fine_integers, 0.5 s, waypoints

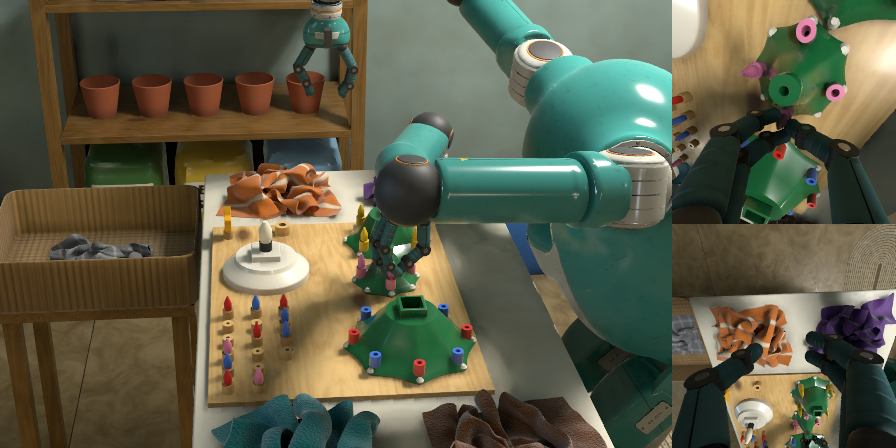R 462 -443 964, 0 0 -100, -100 -1 0, 47, tips 0 -32 145, 12 32 147, -12 31 147. L 385 25 821, 23 13 -97, -94 -21 -25, 0, tips 0 9 144, 12 -11 147, -12 1 142. Base. Camera 631 1543 1714, -9 -88 -47, -100 9 1
46158,-44326,96448,22307,-22117,23,4659,0,-3218,14533,1152,3180,14671,-1151,3122,14650,38500,2502,82142,-22670,17959,-1414,0,0,854,14361,1151,-1124,14676,-1151,133,14237,0,0,0

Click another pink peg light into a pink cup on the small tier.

46200,-44353,96414,22305,-22113,16,4682,0,-3202,14496,1152,3221,14667,-1151,3074,14638,38580,2533,80463,-22665,17966,-1391,0,0,-657,13572,1151,632,13862,-1151,598,14005,-6,-7,-1
